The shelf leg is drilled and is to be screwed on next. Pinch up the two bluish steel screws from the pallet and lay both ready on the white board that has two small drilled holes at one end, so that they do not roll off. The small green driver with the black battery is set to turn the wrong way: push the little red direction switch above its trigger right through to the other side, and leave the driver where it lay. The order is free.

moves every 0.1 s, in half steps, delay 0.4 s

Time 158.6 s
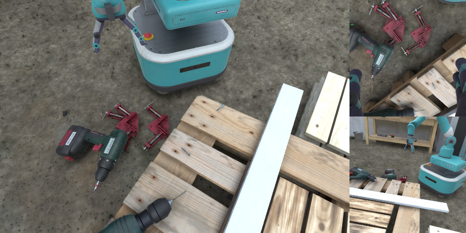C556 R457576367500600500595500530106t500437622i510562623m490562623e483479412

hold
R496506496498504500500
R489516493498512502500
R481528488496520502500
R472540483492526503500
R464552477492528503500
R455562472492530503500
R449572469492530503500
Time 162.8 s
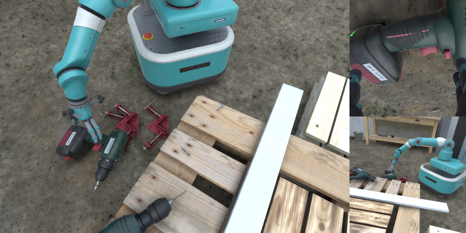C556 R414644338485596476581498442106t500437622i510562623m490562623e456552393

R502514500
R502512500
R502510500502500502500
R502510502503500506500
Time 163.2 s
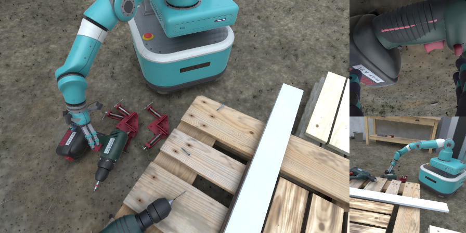C556 R410650334485593466582492443106t500437622i510562623m490562623e455562396

R502514502505500508500
R504516504505500508500
R505520506505500506500i500496502
R507522505507500505500
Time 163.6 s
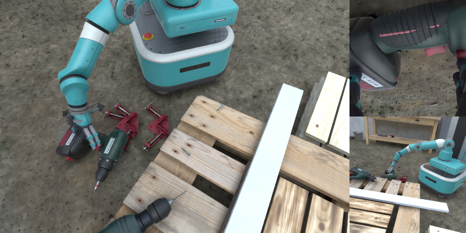C556 R410652334485593465582492443106t500436622i510563623m490562623e456565396

R509524507509500507500i500493503
R506520503507500507500i500493503
R507522505i500492504
R507524507507500505500i500490504
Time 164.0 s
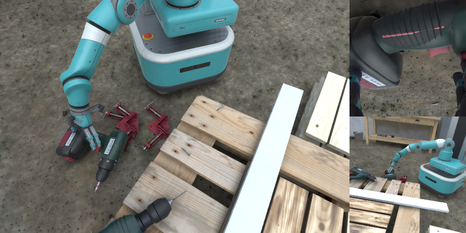C556 R410652334481592466582496443106t500436622i510567621m490562623e456564395

hold
Ri500488505
Ri500487505
Ri500486506
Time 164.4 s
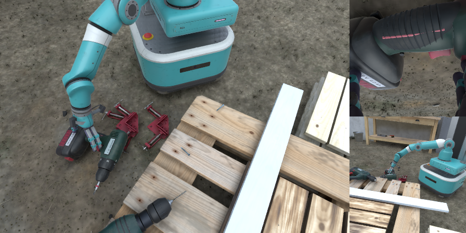C556 R410653334478592468582499443106t500436622i510568621m490562623e457565395

Ri500485506
R505520508504500500500i500484506
R505514506502500496500t500501501i500484506
R502508504500500496500t500502501i500484506
R500502502500500496500i500484505
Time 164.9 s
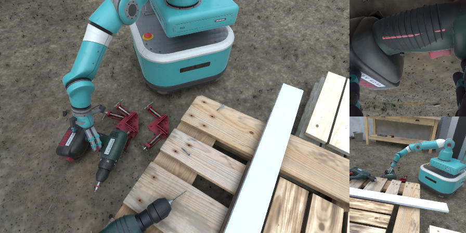C556 R410653334478592468582500443106t500436622i510567621m490562623e457564394

R498492500498500496500t500504502
R498484500498500496500t500505502
R503478506500500496500t500503501i500501500
R505474512t500500499i500509497
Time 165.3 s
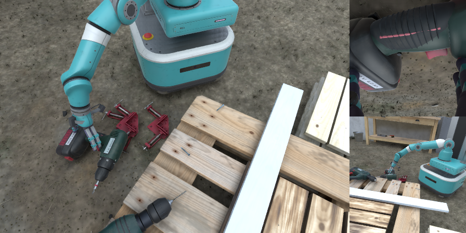C556 R410653334483593466582495443106t500434621i510563623m490562623e457565395

R508472517t500498499i500511497
R512470521502500500500i500508497
R510472519
R507480513
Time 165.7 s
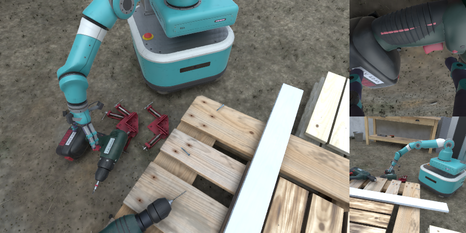C556 R411650335486593465582491443104t500438623i510551627m490562623e455561395

hold
R502498502
hold
R500500500
